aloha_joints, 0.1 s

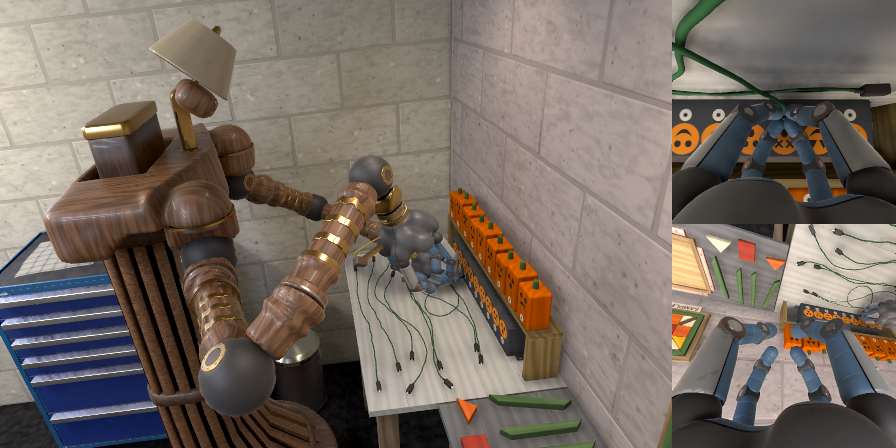R joints 79 91 -59 130 95 -92 -7, 571 -352 411, 42 11 -90, 44 84 31, 35, tips 0 -28 179, 27 0 178, 0 27 178, -27 0 178. L joints 57 56 -101 113 9 -68 21, 787 192 41, 79 0 -62, -44 71 -56, 7, tips 0 15 179, 14 0 179, 0 -12 176, -11 1 177. Torso joints 309. Base. Camera 364 -1204 986, 2 90 -44, 99 -7 -10
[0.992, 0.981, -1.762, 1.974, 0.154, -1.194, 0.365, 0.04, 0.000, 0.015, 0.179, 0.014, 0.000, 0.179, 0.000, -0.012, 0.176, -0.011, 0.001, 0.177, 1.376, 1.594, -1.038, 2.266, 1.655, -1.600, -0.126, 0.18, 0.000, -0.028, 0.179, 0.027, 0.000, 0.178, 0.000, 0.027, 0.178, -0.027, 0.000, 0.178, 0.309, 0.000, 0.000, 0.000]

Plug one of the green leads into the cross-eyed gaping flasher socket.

[0.992, 0.980, -1.762, 1.974, 0.150, -1.192, 0.366, 0.00, 0.000, 0.006, 0.174, 0.001, 0.000, 0.172, 0.000, -0.005, 0.172, -0.003, 0.000, 0.172, 1.376, 1.594, -1.038, 2.266, 1.655, -1.600, -0.126, 0.18, 0.000, -0.027, 0.179, 0.027, 0.000, 0.179, 0.000, 0.027, 0.179, -0.027, 0.000, 0.179, 0.309, 0.000, 0.000, 0.000]
